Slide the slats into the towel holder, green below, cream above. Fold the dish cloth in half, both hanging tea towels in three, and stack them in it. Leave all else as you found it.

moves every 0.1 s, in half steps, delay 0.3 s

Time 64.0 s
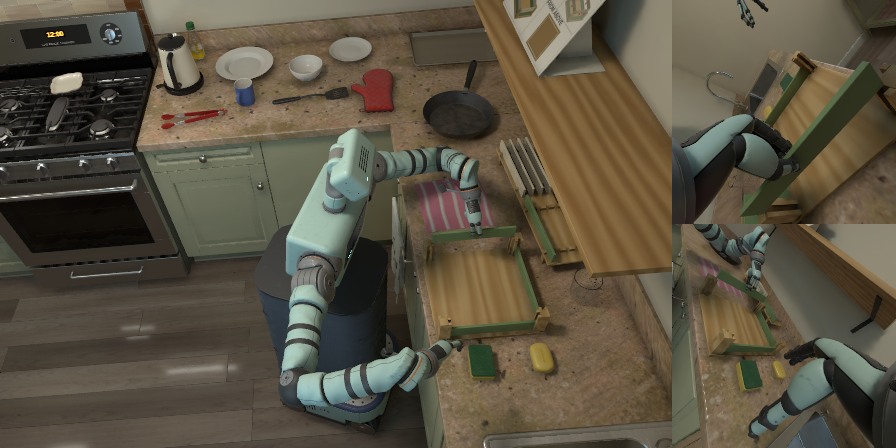C549 R541821413517598514576478562081t513490603i518589604m503590605e453817396 L582845532518598498487505599003t513470605i519456606m504454605e566844615

hold
L499498502502500501500
L497500500503502502500
L497500500
L499500502503502500500
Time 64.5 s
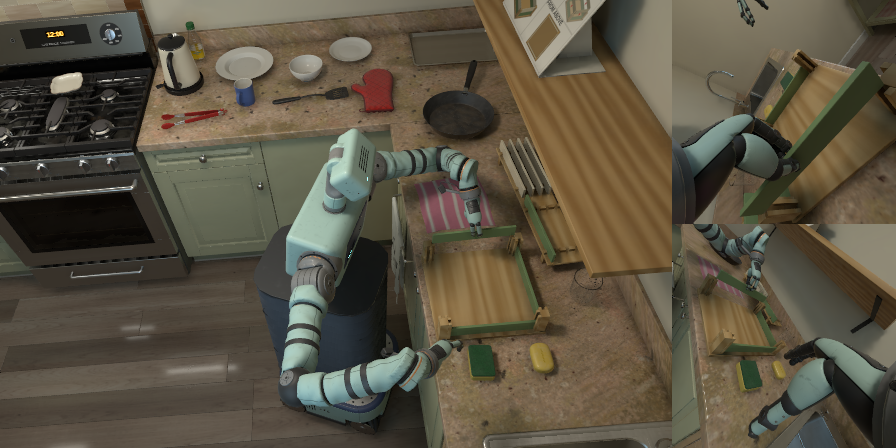C549 R541821413517598514576478562081t513490603i518589604m503590605e453817396 L582845532519598498487505599003t513470605i519456606m504454605e566844616

hold
hold
hold
hold
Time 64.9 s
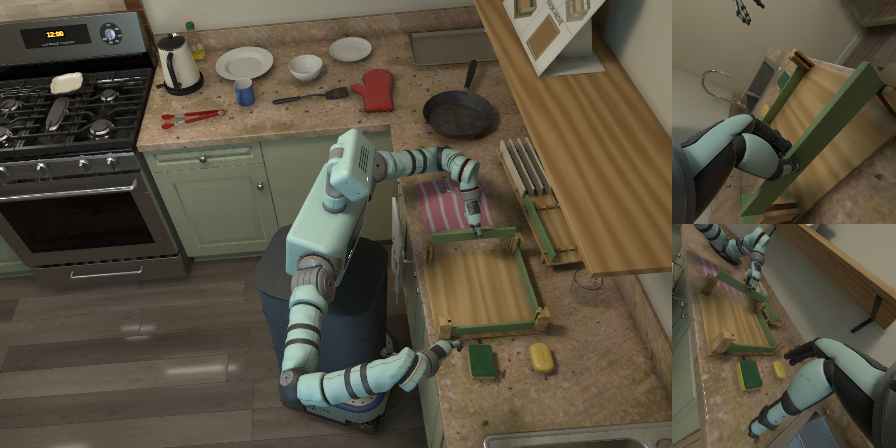C549 R541821413517598514576478562081t513490603i518589604m503590605e453817396 L582846532518598500488502599003t513470605i519456606m504454605e566844615

L500498500
hold
L499500502
L498502503
L498504503
L499504502
L499504502
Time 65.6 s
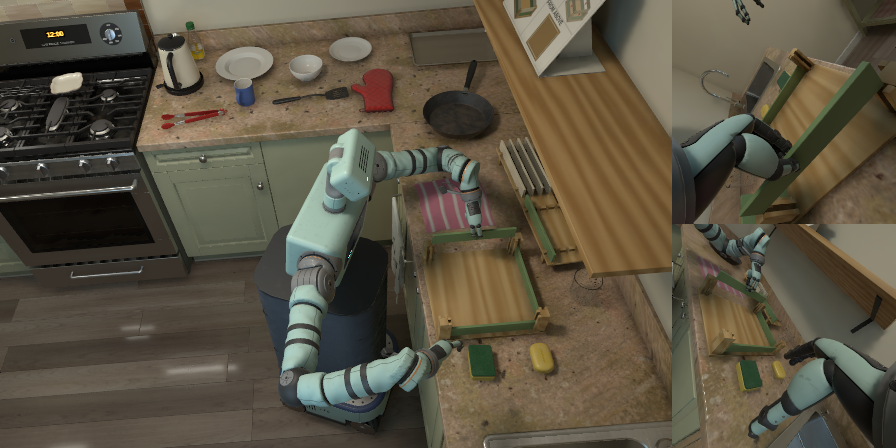C549 R541821413517598514576478562081t513490603i518589604m503590605e453817396 L582847531518598500488502599003t513470605i519456606m504454605e566844615

Lt505477491m500505498
hold
hold
L498500503
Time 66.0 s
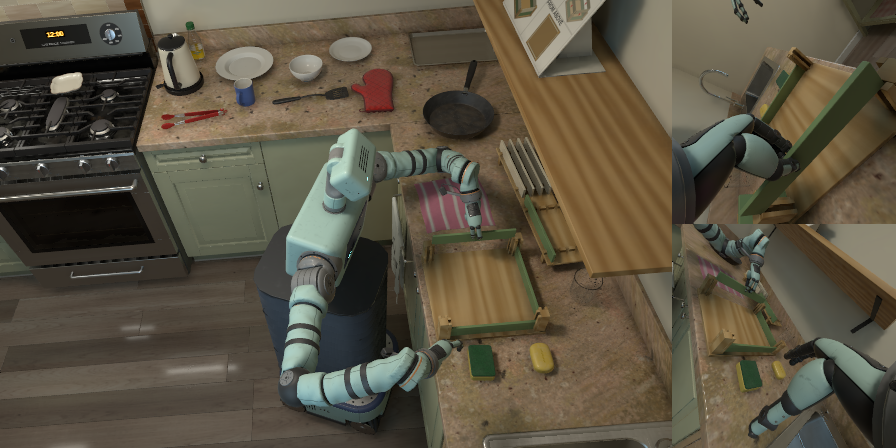C549 R541821413517598514576478562081t513490603i518589604m503590605e453817396 L582848531518598500488502599003t513470605i519456606m504454605e566845615

L498504503
L497508500
L499508502
L499508502
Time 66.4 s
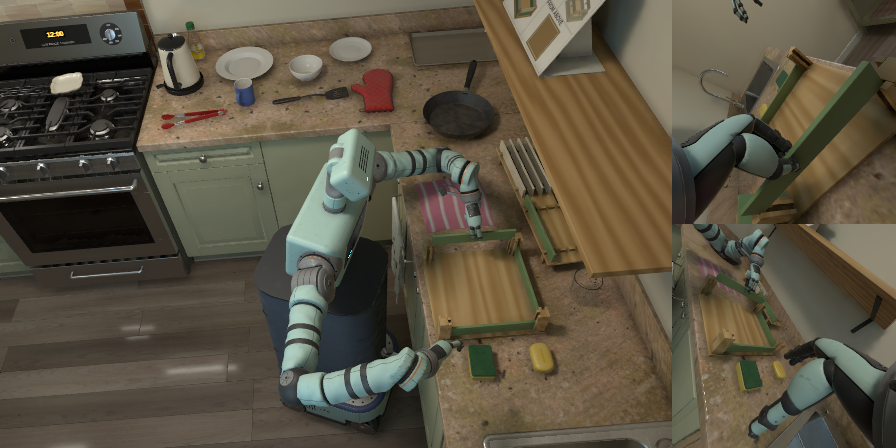C549 R541821413517598514576478562081t513490603i518589604m503590605e453817396 L582848532518598500488502599003t514470605i519456606m504454605e565845615

L499508502
L499508502e495520496
L497508500
L499508502
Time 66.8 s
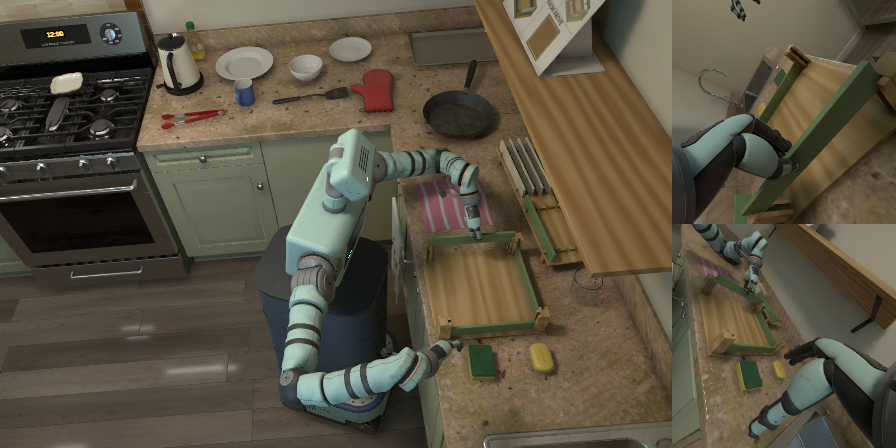C549 R541821413517598514576478562081t513490603i518589604m503590605e453817396 L582851532518598500488502599003t514470605i519456606m504454605e565847615

L499510502
L499508502t506477490
L499508502
L499508502
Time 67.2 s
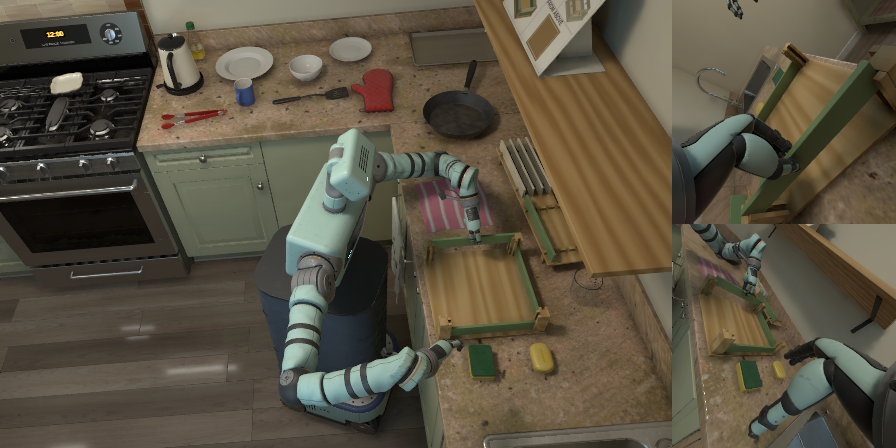C549 R541821413517598514576478562081t513490603i518589604m503590605e453817396 L582853532518598500488502599003t514470605i519456606m504454605e564850615

L496508502
L496508502
L499508502
L499508502
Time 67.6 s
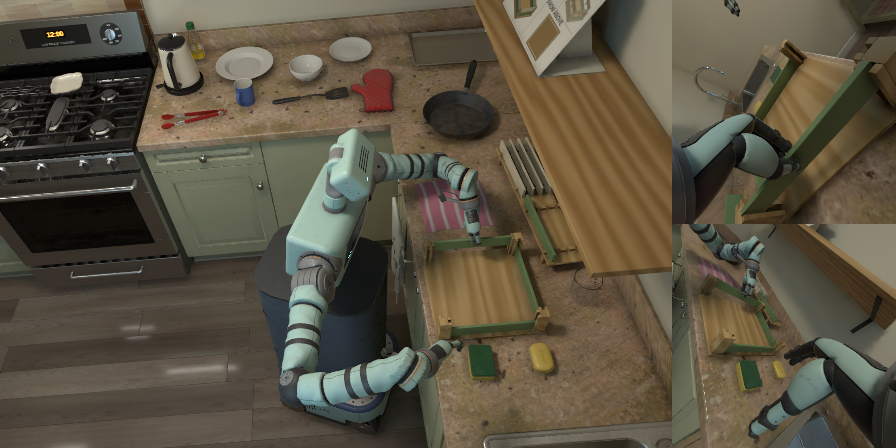C549 R541821413517598514576478562081t513490603i518589604m503590605e453817396 L582856532518598500488502599003t514470605i519456606m504454605e563852615

L497508500
L497508500
L499510502
L499510502
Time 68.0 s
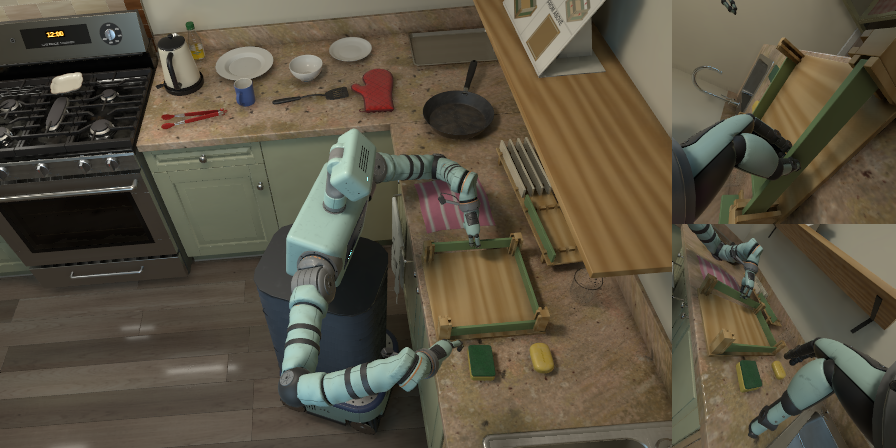C549 R541821413517598514576478562081t513490603i518589604m503590605e453817396 L582858532518598500488502599003t514470605i519456606m504454605e562854615

L497508500
L497508500
L499508502
L499508502
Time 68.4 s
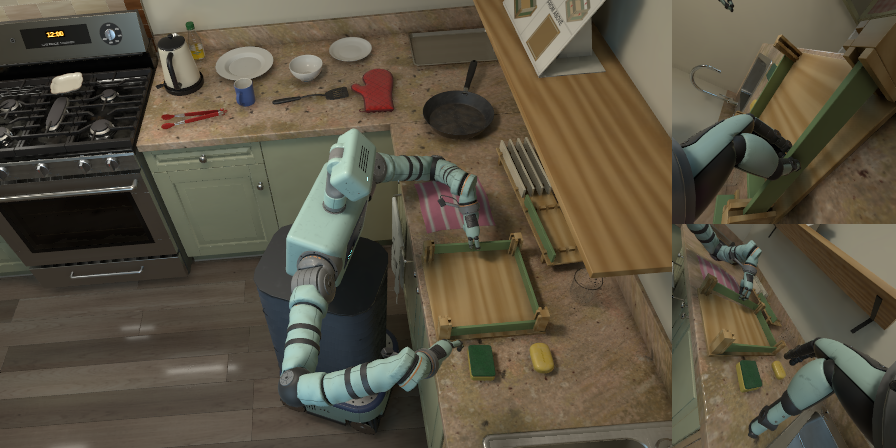C549 R541821413517598514576478562081t513490603i518589604m503590605e453817396 L582861532518598500488502599003t514470605i519456606m504454605e560856616

L499508502
L499508502e492518494
L499508502e492518494
L499508502e494512498
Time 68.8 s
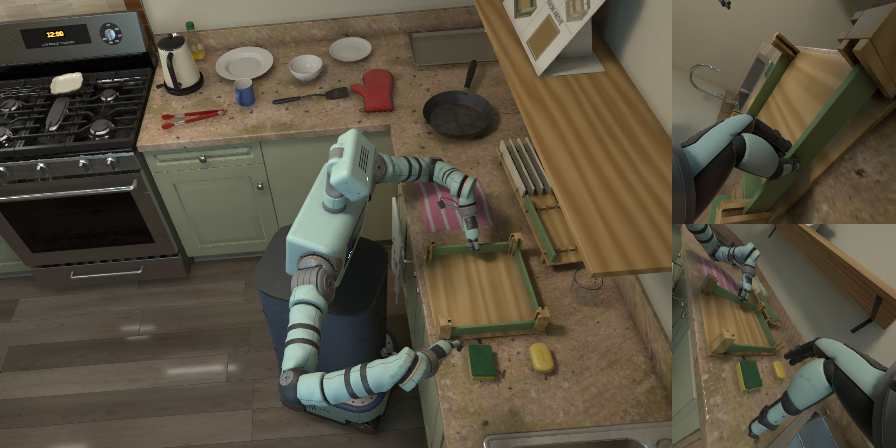C549 R541821413517598514576478562081t513490603i518589604m503590605e453817396 L582863532518598500488502599003t514470605i519456606m504454605e559858616

L497508500e494508501
Le497506500
hold
hold
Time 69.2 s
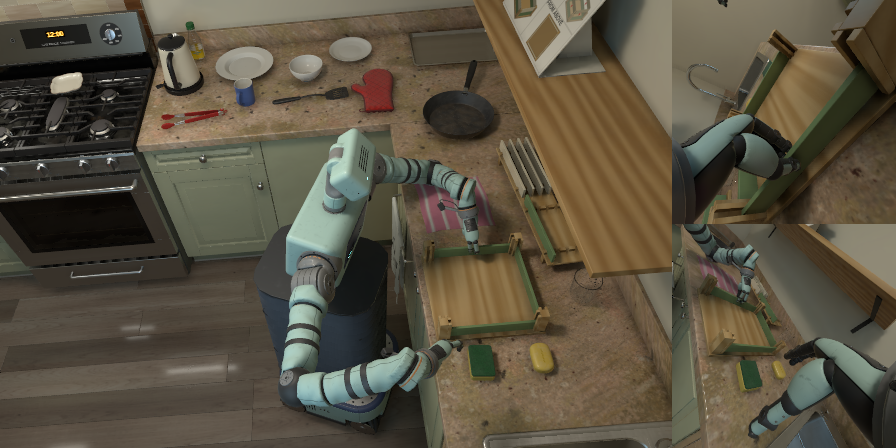C549 R541821413517598514576478562081t513490603i518589604m503590605e453817396 L582866532518598500488502599003t514470605i519456606m504454605e558861615

Lt504478490i497516492
L499500502t502489496i498508497m500503499
Lt501500500i501500500m500499500
Lt501501500i501499500
Lt501501500i501498500m500498500
Lt500501500i500498500m500498500
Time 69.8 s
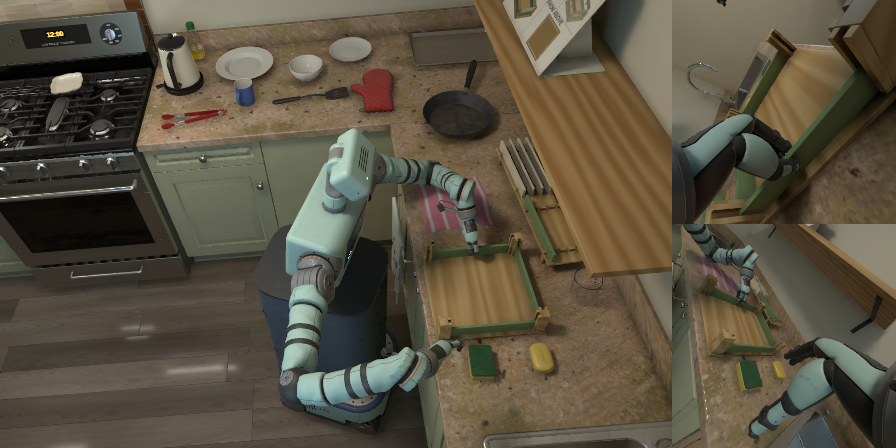C549 R541821413517598514576478562081t513490603i518589604m503590605e453817396 L582867531518598500488502599003t513471605i518456606m504454605e557861615

Lt500503500i500497500m500496500
Lt500504499i499493499m500495500
Lt499502499
Lt499500500i499496500
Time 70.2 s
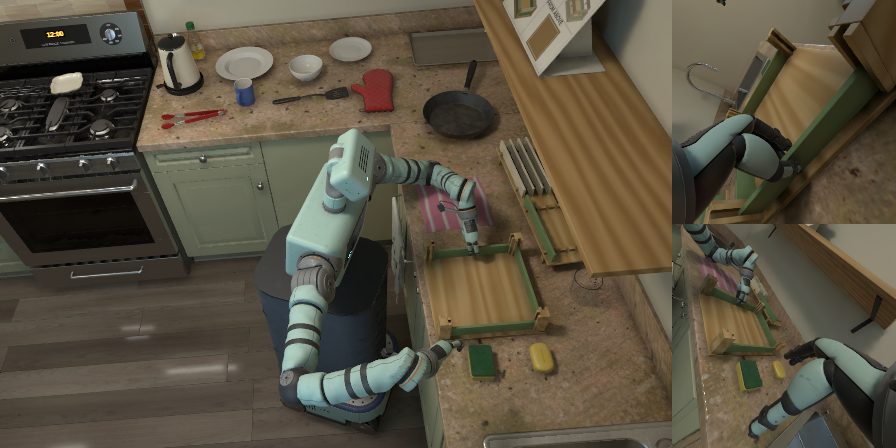C549 R541821413517598514576478562081t513490603i518589604m503590605e453817396 L582867531518598500488502599008t514473605i520453606m504452605e557861615

Lt499499500
Li499500500
hold
hold
L498494503
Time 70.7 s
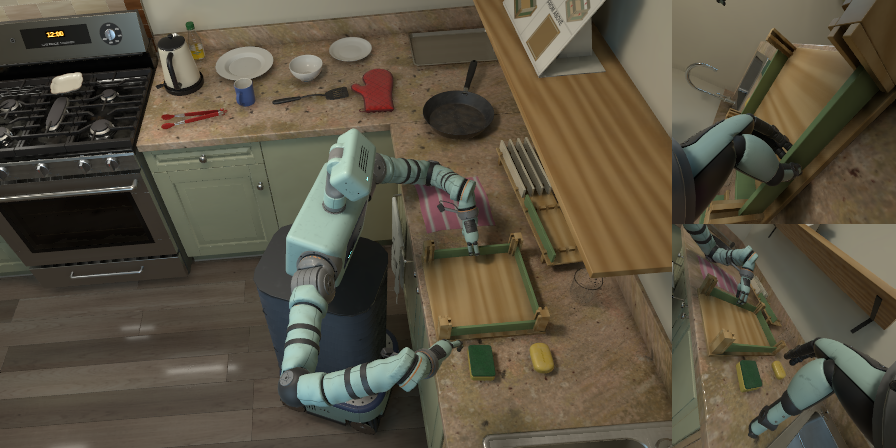C549 R541821413517598514576478562081t513490603i518589604m503590605e453817396 L582867531518598500488502599015t513475605i518447605m504447605e557861615

L499486502
L499478502
L499466502
L499452502
L499440502
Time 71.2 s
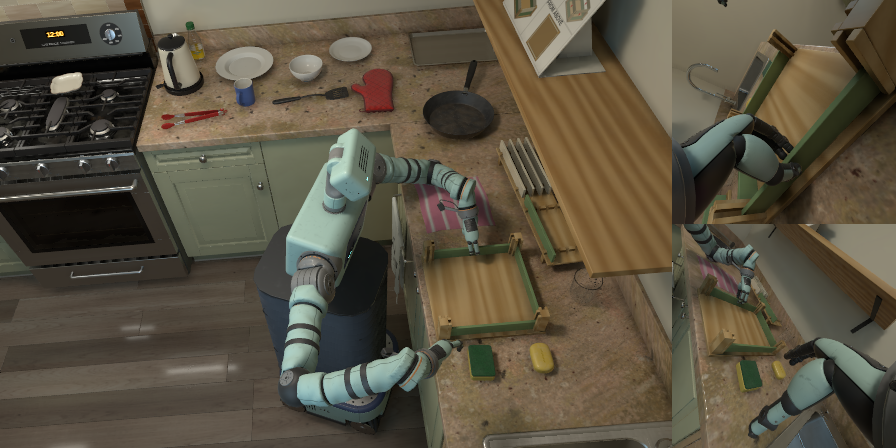C549 R541821413517598514576478562081t513490603i518589604m503590605e453817396 L582866532518598500488502599015t513475604i518447605m504447605e558860615

L500434503e526452495
L511432506499492502500e524452495
L523438510498480503500e520448497
L532460511498472503500e512464501
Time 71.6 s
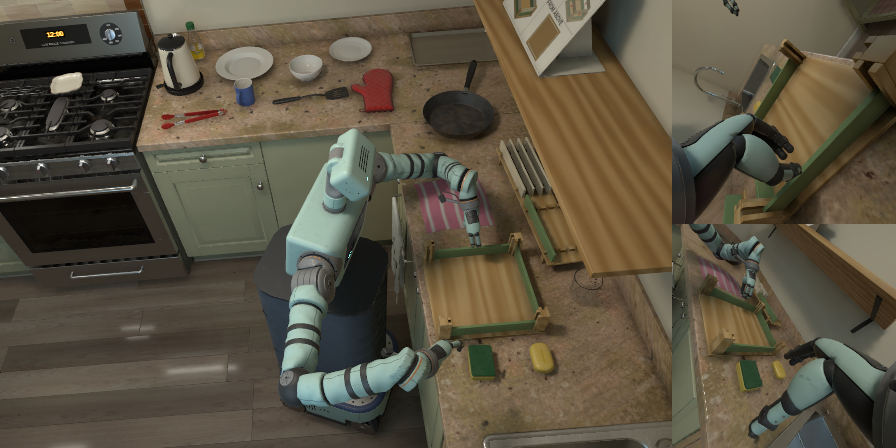C549 R541821413517598514576478562081t513490603i518589604m503590605e453817396 L582854531518598500488502599015t513475604i518447605m504447605e563852615

L539484514499468504500e506482502
L544496515500466503500
L544498515499464502500
L542498514498464503500
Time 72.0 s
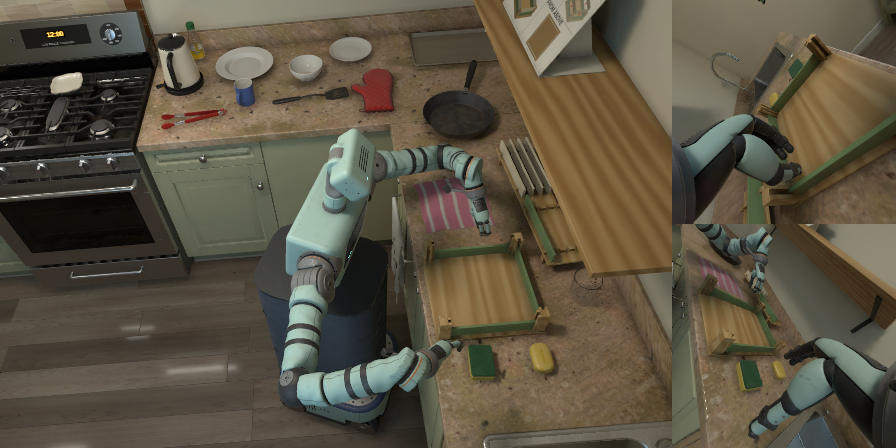C549 R541821413517598514576478562081t513490603i518589604m503590605e453817396 L588844533515599502472503596015t513475604i518447605m504447605e567841615

L541498516498464503500
L541496516499464502500
L542496514499466502500
L542496514496466502500e506498489
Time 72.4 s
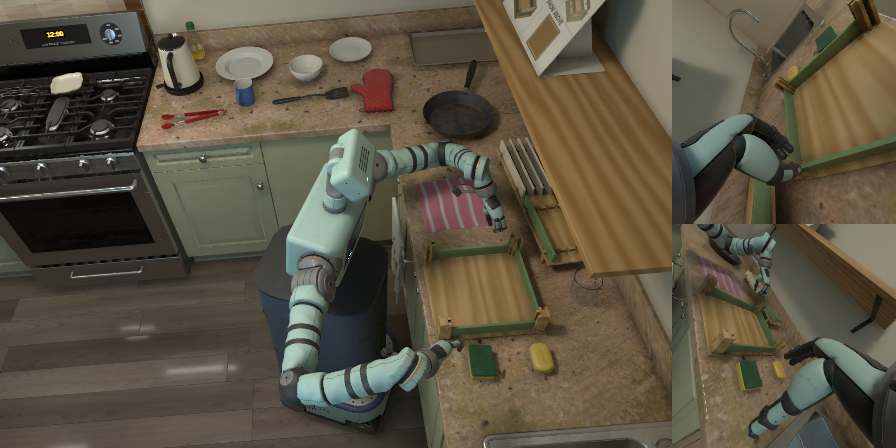C549 R541821413517598514576478562081t513490603i518589604m503590605e453817396 L598844536511599505447502585015t513475604i518447605m504447605e567838616

L542498514496464502500
L542498514497464500500
L541496516497466500500
L541498516497466500500
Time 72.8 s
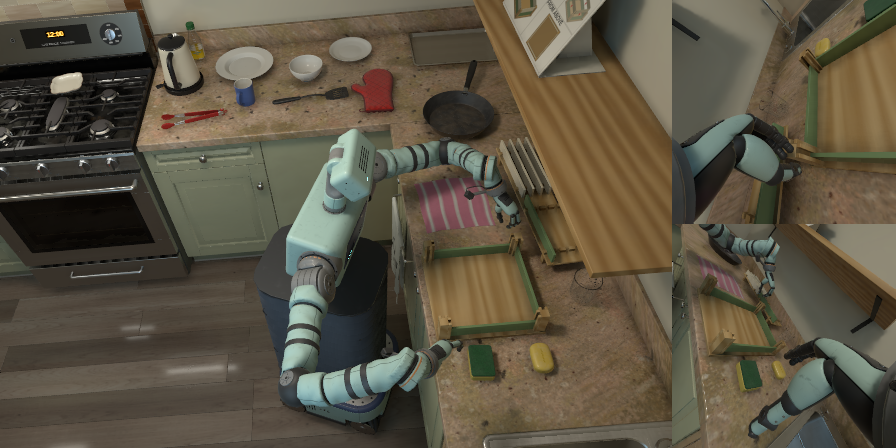C549 R541821413517598514576478562081t513490603i518589604m503590605e453817396 L607844539507600506426501567015t513475604i518447605m504447605e568836615

L542496514496464502500
L541496516496464502500
L542496517497466500500
L542498517497466500500
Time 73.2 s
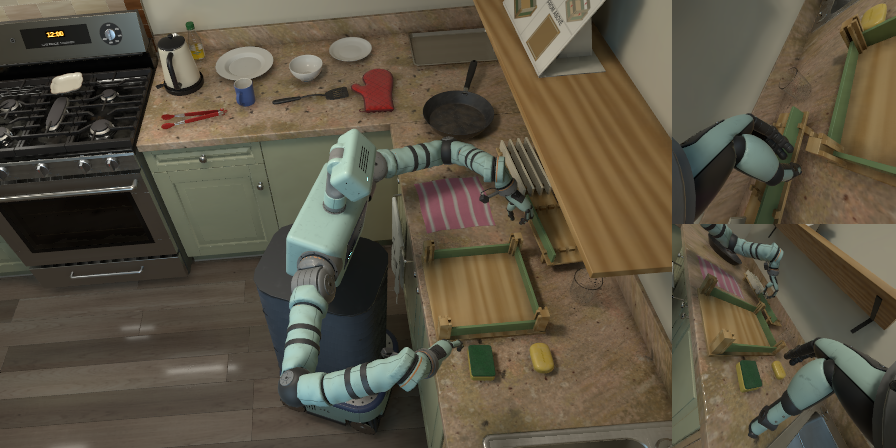C549 R541821413517598514576478562081t513490603i518589604m503590605e453817396 L617844542504600505411501545015t513475604i518447605m504447605e570833613

L541498516496464499500
L540496513496464499500
L540498513496466499500
L538502513497470498500
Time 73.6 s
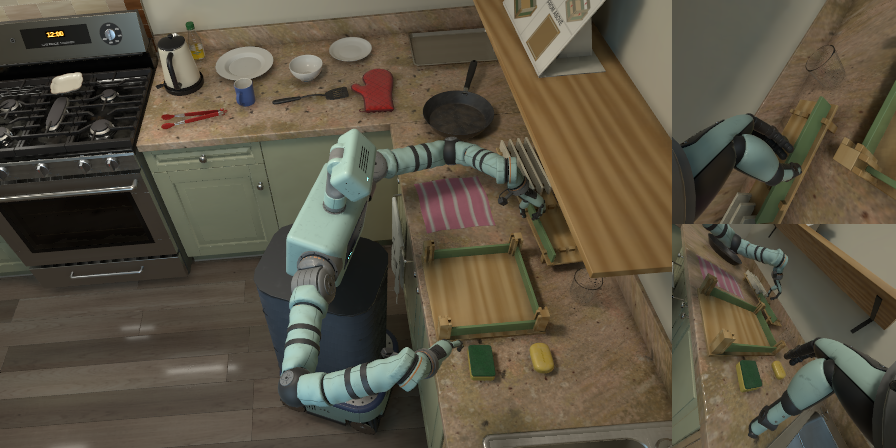C549 R541821413517598514576478562081t513490603i518589604m503590605e453817396 L627844545501600503402500519015t513475604i518447605m504447605e572830610

L530512513498474499500
L517524508498482499500
L506536505
L500532503
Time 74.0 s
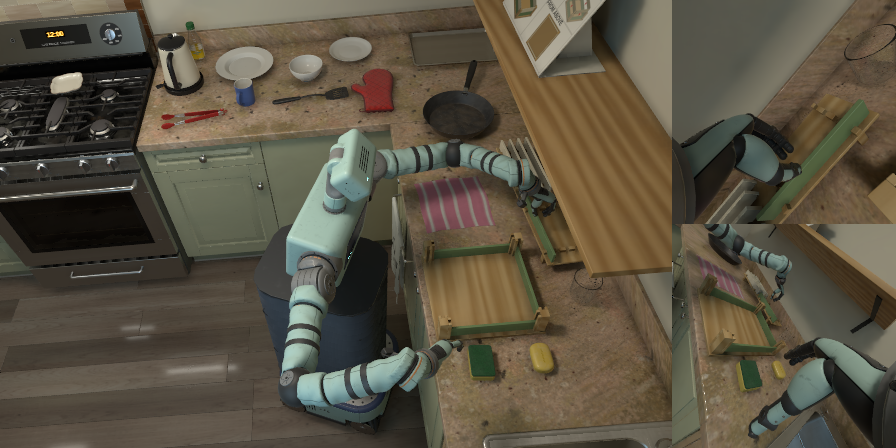C549 R541821413517598514576478562081t513490603i518589604m503590605e453817396 L636845548500600500400500494015t513475604i518447605m504447605e574829605

L498522503
L496510502
L497502500
hold
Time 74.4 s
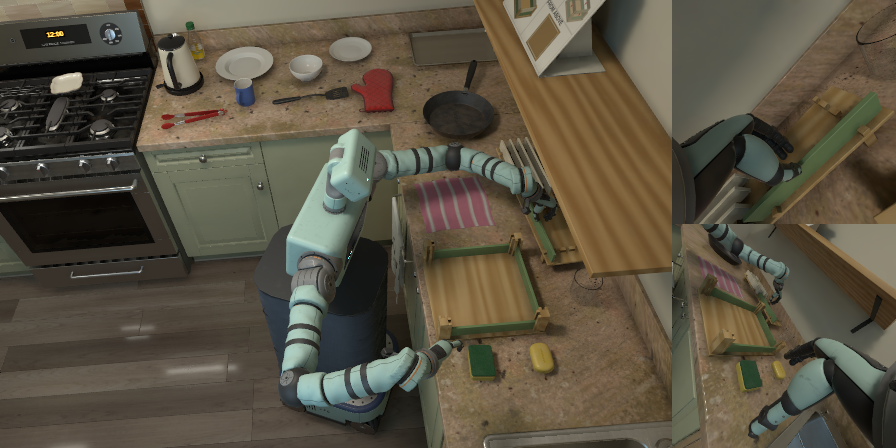C549 R541821413517598514576478562081t513490603i518589604m503590605e453817396 L638852548500600500401500488015t513475604i518447605m504447605e573832604

hold
L498498503
L498502503
L498506503
L498508503500498500500e499516492
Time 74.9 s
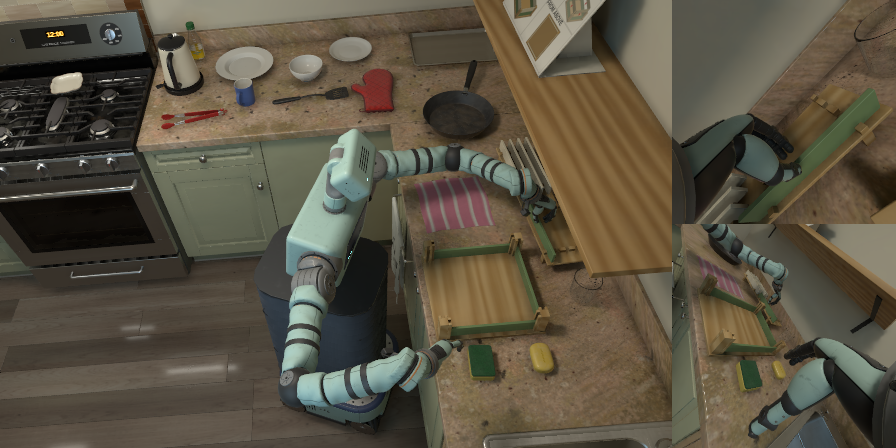C549 R541821413517598514576478562081t513490603i518589604m503590605e453817396 L638854548501600500401501489015t513475604i518447605m504447605e573833604

L499508502e499512492
L499508502
L498508503
L496510502
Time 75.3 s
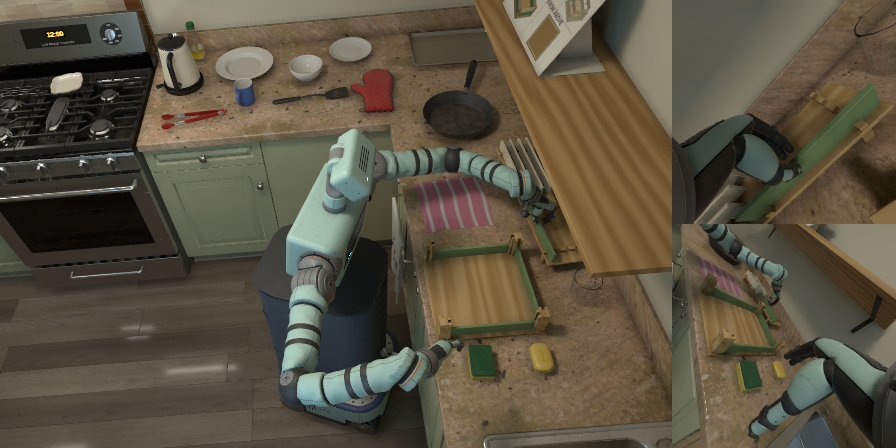C549 R541821413517598514576478562081t513490603i518589604m503590605e453817396 L638855548501600500401501488015t513475604i518447605m504447605e573835604

L499508502499500502500
L499508502
hold
L496500502
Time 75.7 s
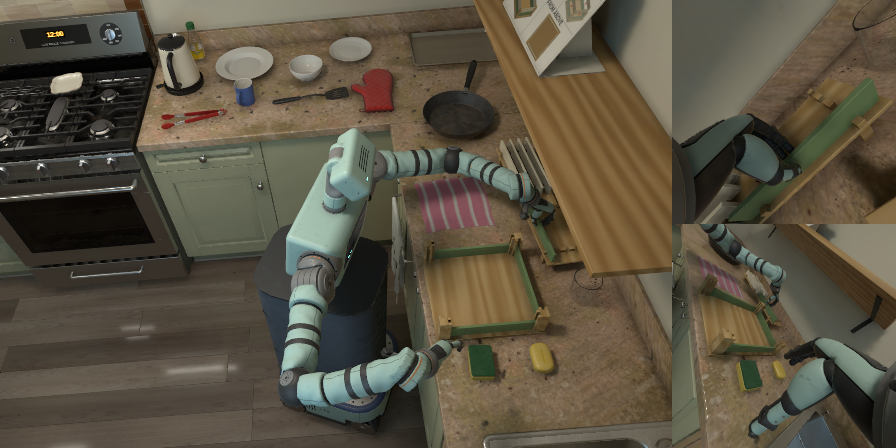C549 R541821413517598514576478562081t513490603i518589604m503590605e453817396 L638858548500600500401500488015t513475604i518447605m504447605e572836604

hold
hold
Lt500499500m500501500
Lt500495500i500504500m500505500
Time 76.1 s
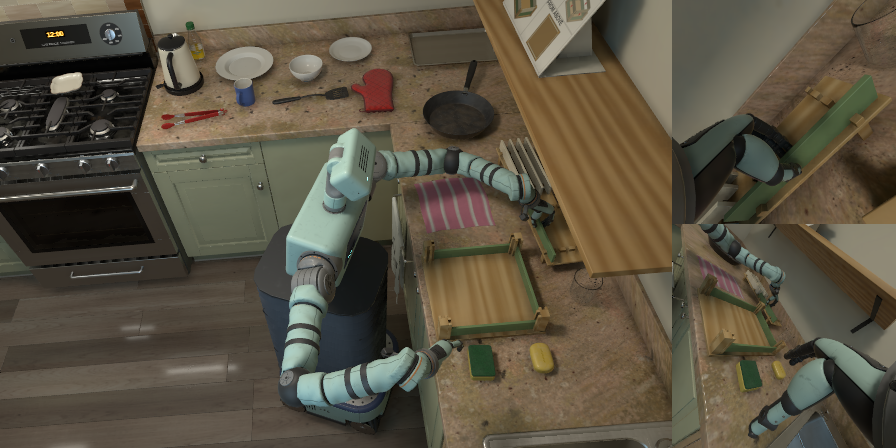C549 R541821413517598514576478562081t513490603i518589604m503590605e453817396 L638859548500600500401500488015t513475604i518447605m504447605e572836604

hold
Lt500495500i500505500m500505500
Lt500495500i500505500m500505500
Lt499500500i500505500m500501500
Lt500497499i500501499m500501499
Lt501488496i499505498m500504498
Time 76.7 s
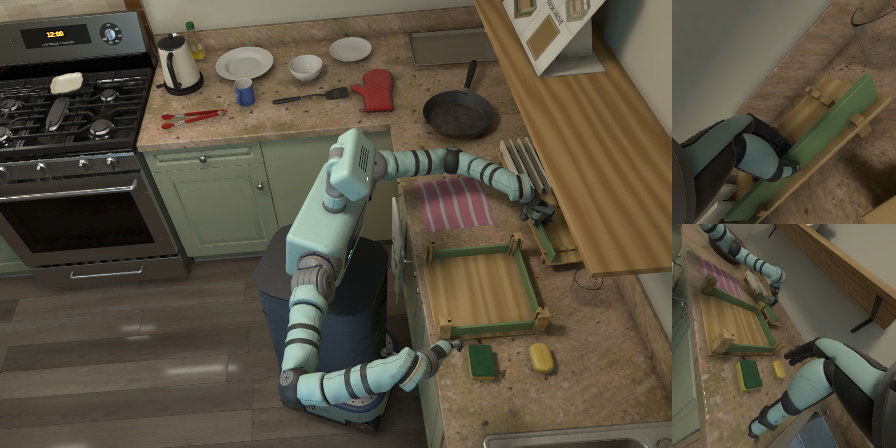C549 R541821413517598514576478562081t513490603i518589604m503590605e453817396 L638859548500600500401500488007t513471605i518451605m504451606e572836605

Lt502480492i499510495m500506497
Lt503478490i499513494m500508496
hold
Lt502480491i499514494
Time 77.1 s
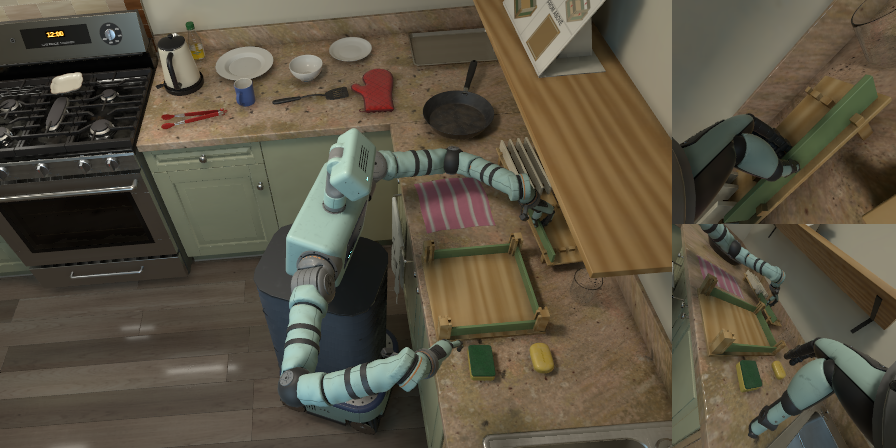C549 R541821413517598514576478562081t513490603i518589604m503590605e453817396 L638859548500600500401500488005t513470605i518453605m504453605e572836605

hold
L499496502
hold
hold
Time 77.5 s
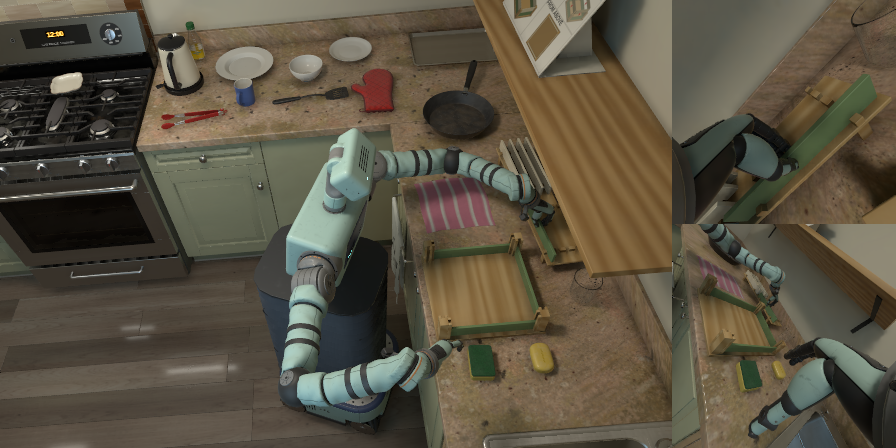C549 R541821413517598514576478562081t513490603i518589604m503590605e453817396 L638859548500600500401500488003t513468604i516453605m503453605e572836605

L498488503
L498478503
L497468500
L497458500
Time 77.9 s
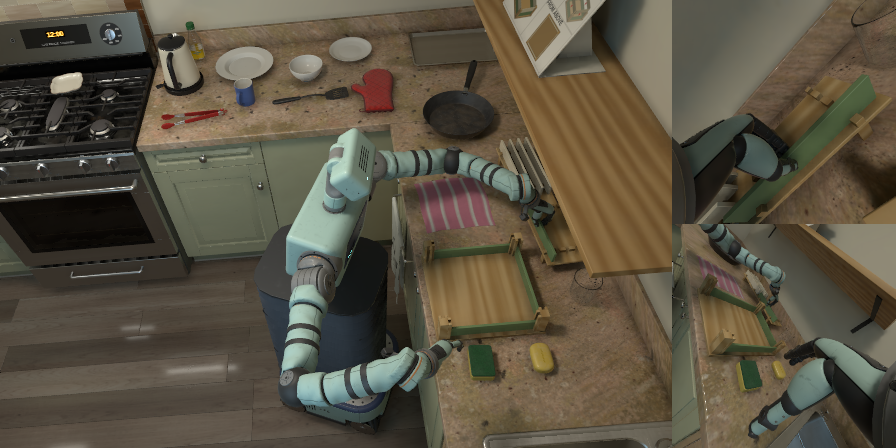C549 R541821413517598514576478562081t513490603i518589604m503590605e453817396 L638859548500600500401500488003t512468604i515453605m503453605e572836604

L496448502
L492440501
L476438495
L461440486
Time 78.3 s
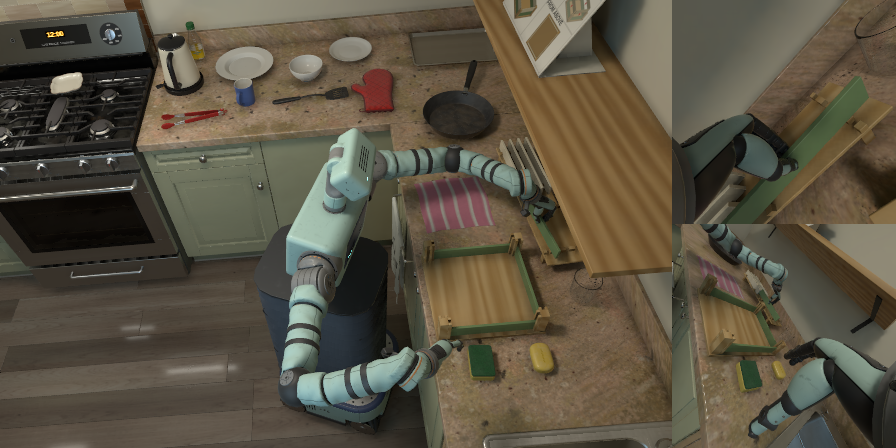C549 R541821413517598514576478562081t513490603i518589604m503590605e453817396 L638853548500600500401500488002t512468604i515453605m503453605e573833604

L446460472
L435482463501502498500
L432494461
L430498460
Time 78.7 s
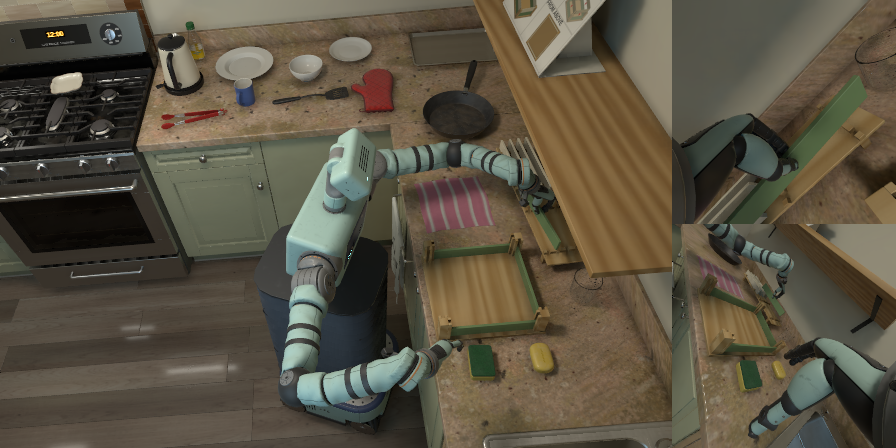C549 R541821413517598514576478562081t513490603i518589604m503590605e453817396 L633841546500600500401500488002t512468604i515453605m503453605e574826603

L428498459499502502500t501480492
L427498460
L429498461500502500500
L430496460
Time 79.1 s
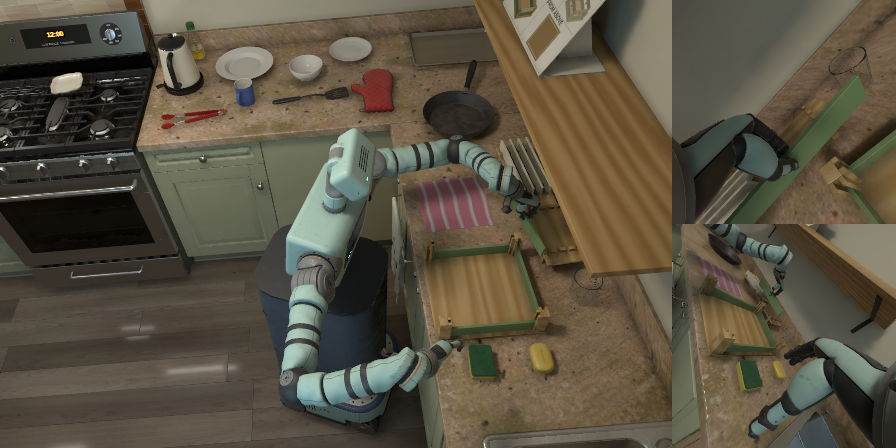C549 R541821413517598514576478562081t513490603i518589604m503590605e453817396 L619839538501600500401501489002t512468604i515453605m503454605e575822602

L428498459e503450472
L428498459499502502500e500442470
L428496459e499446462
L428496459e496442459
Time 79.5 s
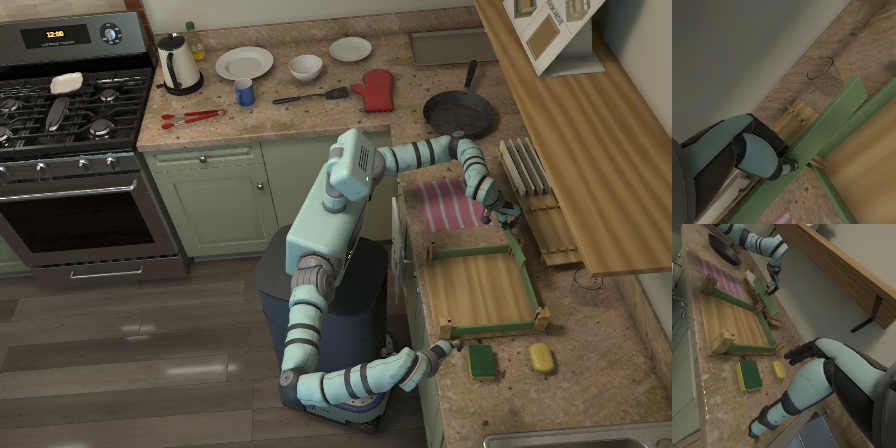C549 R541821413517598514576478562081t513490603i518589604m503590605e453817396 L603839528502600500401502490002t512468604i515453605m503454605e576814599

L430498460500502500500e492440451
L429496461t501480491i502515493m501507497e490444447
L429496461e485448444
L430494460499502502500e477442440
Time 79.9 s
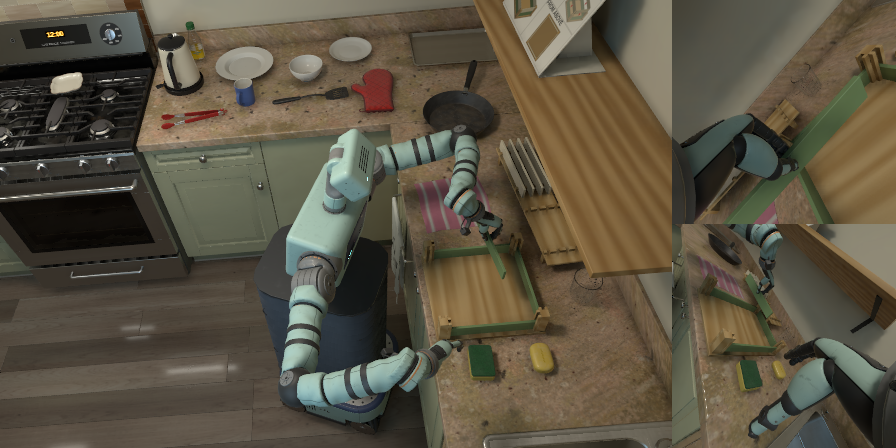C549 R541821412517598514576478562081t513490603i518589604m503590605e453817396 L590839520502600500400502491002t512468604i515453605m503454605e575801591

L429498461e471442438
L430496460500502500500t501480491i501513494e464438438
L430496463e457442435
L430496463500502500500e450444437
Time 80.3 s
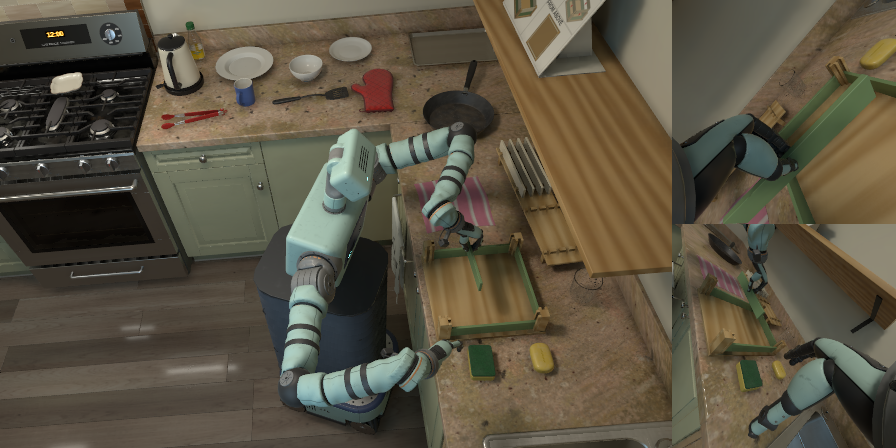C549 R541822412517598514576478562081t513490603i518589604m503590605e453817396 L572839509503600500400503492003t512468604i516454605m503453605e571787578

L438498466i498510496e448450443
L449500471e449458451
L462510481499502502500e459472462
L476520489t503480491m501509495e472484471
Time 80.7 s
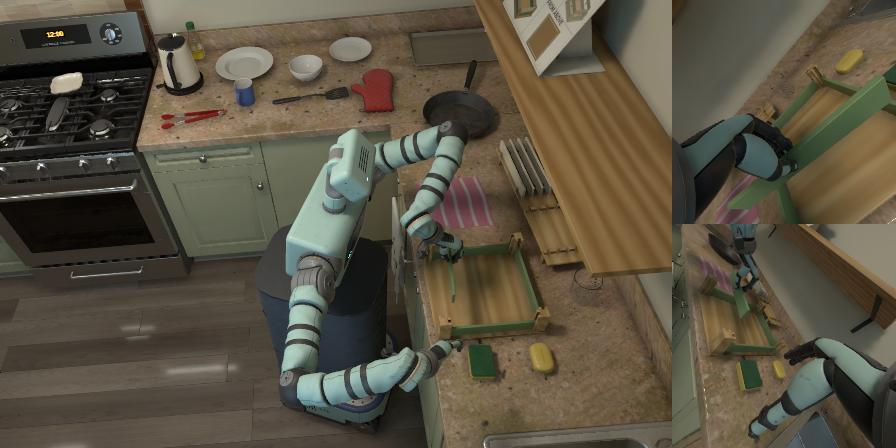C549 R541821412517598514576478562081t513490603i518589604m503590605e453817396 L557839500503600501400503493003t511469604i520455604m503452606e561773564

L490522497e486496479
L496516502e494500488
L499508504
hold
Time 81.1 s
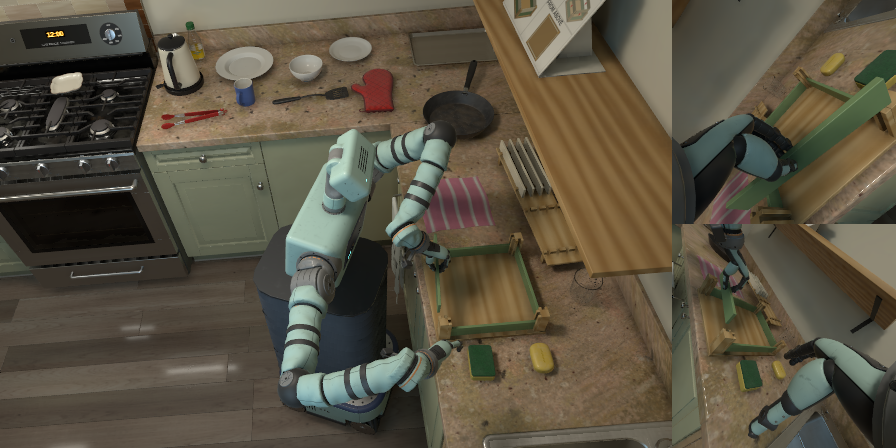C549 R541821412517598514576478562081t513490603i518589604m503590605e454817396 L549841495503600501400503494003t511468604i519454605m503452606e551766555

hold
Lt504480492i497511495m500510495
hold
hold
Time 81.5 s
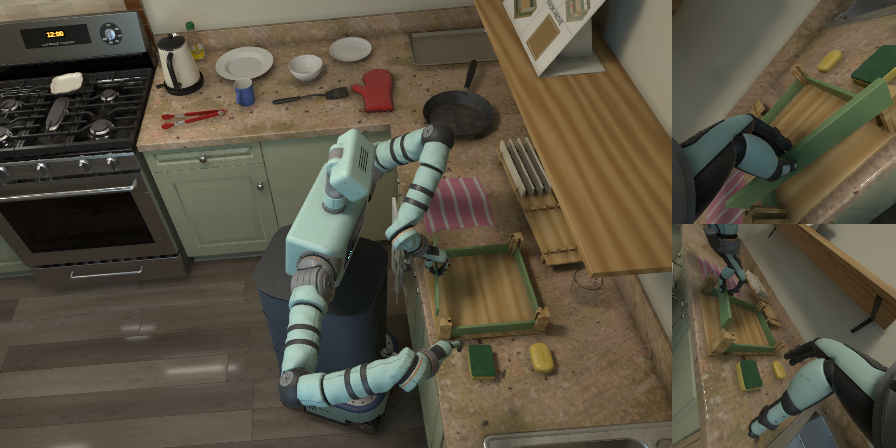C549 R541821412517598514576478562081t513490603i518589604m503590605e453817396 L548845495503600501400503494003t511468604i519454605m504452606e550766553

L499498502500498497500i500513495
L498500503500496497500e483490490
L498500503500494497500e478486489
L498498503500492497500e480488487
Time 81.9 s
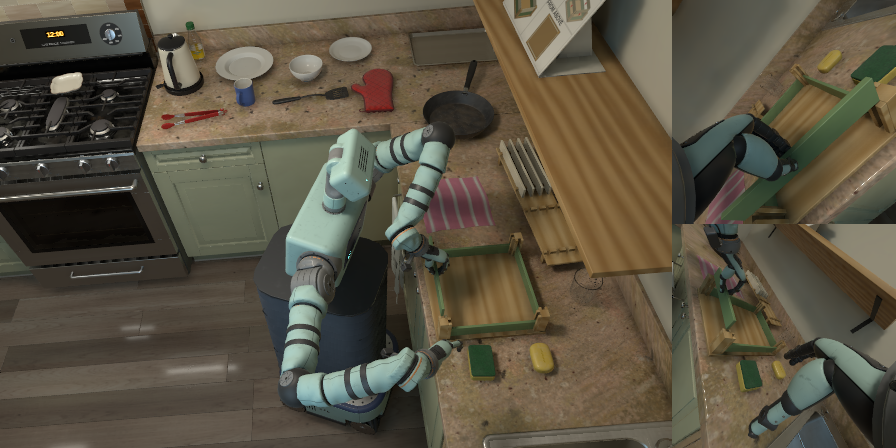C549 R541821412517598514576478562081t513490603i518589604m503590605e453817396 L548845495503600500400503494003t512468604i516453605m504453605e550766553

L498500503500492497500
L498500503500492497500
L498500503500492497500
L499500502500494497500
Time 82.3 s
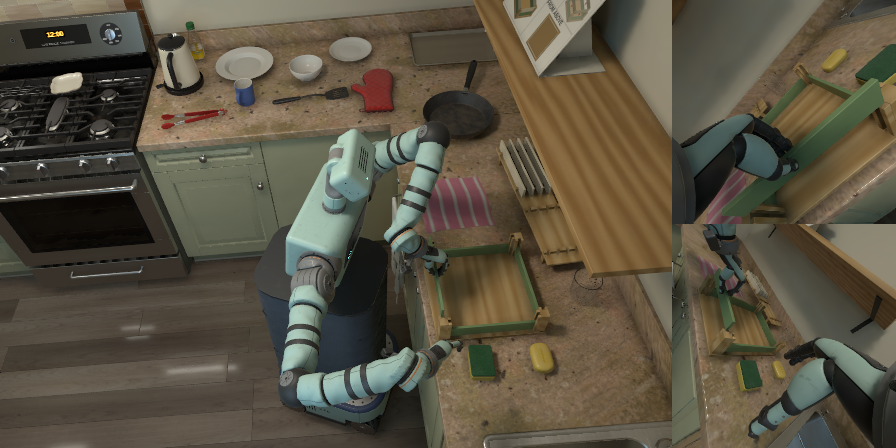C549 R541821412517598514576478562081t513490603i518589604m503590605e453817396 L548845495505600500401505489003t512469604i519454605m504453605e546763551

L499498502500494497500t504479491i497512494m499508496
L498498503500494497500
hold
hold
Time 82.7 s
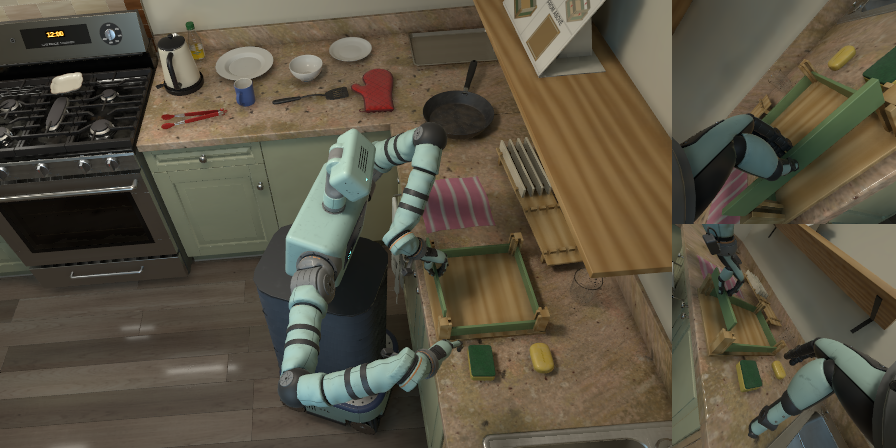C549 R541821412517598514576478562081t513490603i518589604m503590605e453817396 L548846495507600501402507484003t512469604i520454605m504453605e544762549

hold
Li500514494m501506497
hold
hold
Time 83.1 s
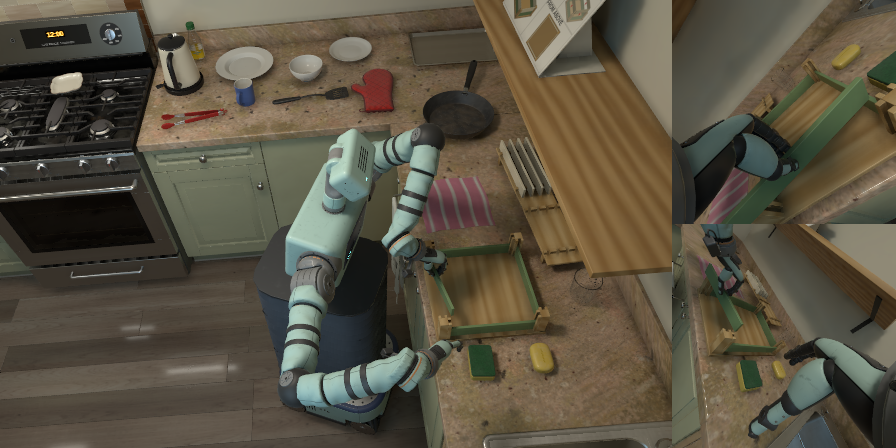C549 R541821412517598514576478562081t513490603i518589604m503590605e453817396 L548846495508600501402508481003t513469604i517453605m503454605e543762548

hold
hold
hold
hold
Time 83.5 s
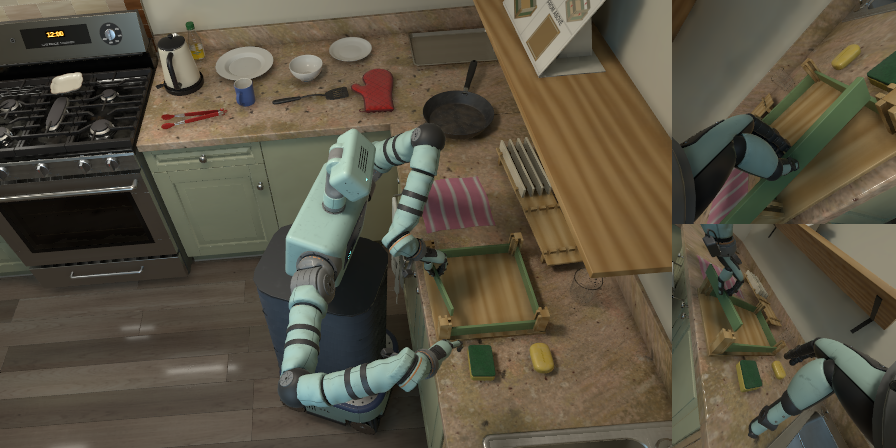C549 R541821412517598514576478562081t513490603i518589604m503590605e453817396 L548846495508600501402508481003t513469604i517453605m503454605e543762548

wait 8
L499494504
L499490504
L498490503
hold
L499494502
L499496502500502500500
hold
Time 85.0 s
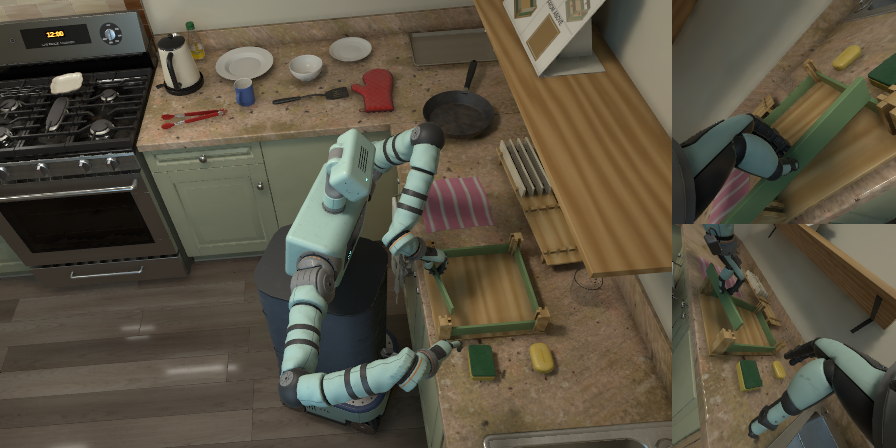C549 R541821412517598514576478562081t513490603i518589604m503590605e453817396 L548845495508600501402508481003t513469604i517453605m503454605e542762549

L499496504498502499500
L499496504497504500500
L499496502499504502500
L500498503500504500500
